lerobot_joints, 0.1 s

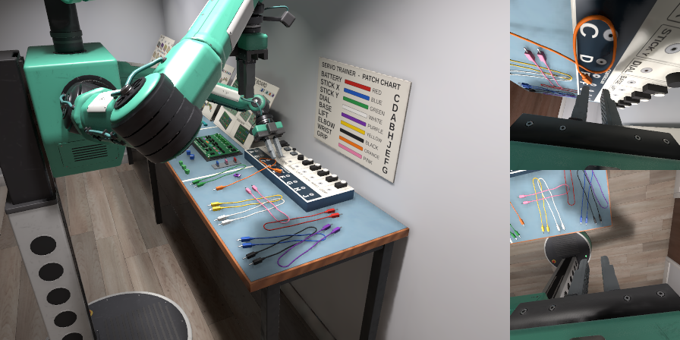R joints 154 76 -116 119 -58 115 -134, 373 -409 455, 0 0 -100, 0 -100 0, 19. L joints 75 24 -91 75 -66 48 -54, 674 -25 89, 0 -70 -71, 100 1 -1, 19. Torso joints 692. Base. Camera 27 -1152 669, 40 80 -44, 90 -44 0
{"right_j1.pos": 153.9, "right_j2.pos": 76.4, "right_j3.pos": -115.6, "right_j4.pos": 118.6, "right_j5.pos": -58.4, "right_j6.pos": 115.0, "right_j7.pos": -133.9, "right_grip.pos": 18, "left_j1.pos": 75.3, "left_j2.pos": 24.3, "left_j3.pos": -90.7, "left_j4.pos": 75.2, "left_j5.pos": -66.0, "left_j6.pos": 48.1, "left_j7.pos": -54.0, "left_grip.pos": 17, "t1.pos": 692.0, "forward.pos": 0.0, "left.pos": 0.0, "turn_left.pos": 0.0}

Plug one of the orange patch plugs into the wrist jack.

{"right_j1.pos": 153.9, "right_j2.pos": 76.4, "right_j3.pos": -115.6, "right_j4.pos": 118.6, "right_j5.pos": -58.4, "right_j6.pos": 115.0, "right_j7.pos": -133.9, "right_grip.pos": 18, "left_j1.pos": 75.2, "left_j2.pos": 24.3, "left_j3.pos": -90.6, "left_j4.pos": 75.1, "left_j5.pos": -65.9, "left_j6.pos": 48.0, "left_j7.pos": -54.2, "left_grip.pos": 17, "t1.pos": 692.0, "forward.pos": 0.0, "left.pos": -0.1, "turn_left.pos": 0.0}
